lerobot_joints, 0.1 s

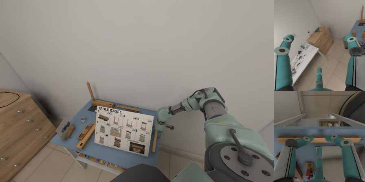R joints 69 61 -120 89 88 -45 -54, 397 -425 41, 5 5 -100, -21 98 4, 40, tips 0 -28 147, 24 14 147, -24 14 147. L joints 157 25 67 117 -35 -145 6, 215 592 665, 95 9 -30, 8 -100 -4, 142, tips 0 82 147, 71 -41 147, -71 -41 147. Torso joints 490. Base. Head -32 36. Camera 98 -46 800, 68 -42 -60, -53 -85 0
{"right_j1.pos": 68.8, "right_j2.pos": 60.9, "right_j3.pos": -119.8, "right_j4.pos": 89.0, "right_j5.pos": 88.3, "right_j6.pos": -44.5, "right_j7.pos": -54.1, "right_grip.pos": 28, "right_thumb_x.pos": 0.0, "right_thumb_y.pos": -27.8, "right_thumb_z.pos": 146.9, "right_index_x.pos": 24.2, "right_index_y.pos": 14.2, "right_index_z.pos": 146.5, "right_middle_x.pos": -23.9, "right_middle_y.pos": 13.8, "right_middle_z.pos": 146.6, "left_j1.pos": 157.1, "left_j2.pos": 24.8, "left_j3.pos": 67.4, "left_j4.pos": 117.0, "left_j5.pos": -35.4, "left_j6.pos": -144.9, "left_j7.pos": 6.3, "left_grip.pos": 100, "left_thumb_x.pos": 0.0, "left_thumb_y.pos": 82.0, "left_thumb_z.pos": 146.6, "left_index_x.pos": 71.1, "left_index_y.pos": -41.0, "left_index_z.pos": 146.5, "left_middle_x.pos": -71.1, "left_middle_y.pos": -41.0, "left_middle_z.pos": 146.5, "t1.pos": 489.5, "forward.pos": 0.0, "left.pos": 0.0, "turn_left.pos": 0.0, "pan.pos": -31.8, "tilt.pos": 36.4}

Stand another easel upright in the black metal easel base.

{"right_j1.pos": 65.8, "right_j2.pos": 58.8, "right_j3.pos": -119.4, "right_j4.pos": 85.3, "right_j5.pos": 87.9, "right_j6.pos": -41.7, "right_j7.pos": -55.6, "right_grip.pos": 28, "right_thumb_x.pos": 0.0, "right_thumb_y.pos": -27.9, "right_thumb_z.pos": 146.9, "right_index_x.pos": 24.3, "right_index_y.pos": 14.2, "right_index_z.pos": 146.5, "right_middle_x.pos": -23.9, "right_middle_y.pos": 13.9, "right_middle_z.pos": 146.6, "left_j1.pos": 157.1, "left_j2.pos": 24.8, "left_j3.pos": 67.4, "left_j4.pos": 117.0, "left_j5.pos": -35.4, "left_j6.pos": -144.9, "left_j7.pos": 6.3, "left_grip.pos": 100, "left_thumb_x.pos": 0.0, "left_thumb_y.pos": 82.0, "left_thumb_z.pos": 146.6, "left_index_x.pos": 71.1, "left_index_y.pos": -41.0, "left_index_z.pos": 146.5, "left_middle_x.pos": -71.1, "left_middle_y.pos": -41.0, "left_middle_z.pos": 146.5, "t1.pos": 489.5, "forward.pos": 0.0, "left.pos": 0.0, "turn_left.pos": 0.0, "pan.pos": -31.7, "tilt.pos": 36.5}
